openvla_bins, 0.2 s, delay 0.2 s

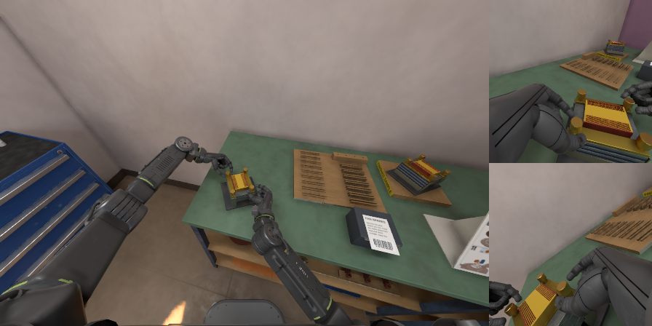R 34 101 626, -59 -36 72, 79 -44 43, 16, tips 13 19 104, 13 60 106, 6 36 62, -9 34 55, -18 33 50. L -72 40 683, 51 84 17, -69 52 -50, 17, tips 13 -18 104, 13 -60 105, 5 -36 62, -8 -33 55, -18 -33 50. Base. Head 0 46. Camera 1462, 0 -70 -72

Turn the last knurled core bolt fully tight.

126 119 123 130 128 128 99 128 123 127 128 134 128 128 128 128 128 128 128 128 128 128 127 121 118 128 129 129 101 128 134 128 128 123 128 128 128 128 128 128 128 128 128 128 128 128 128 128 128
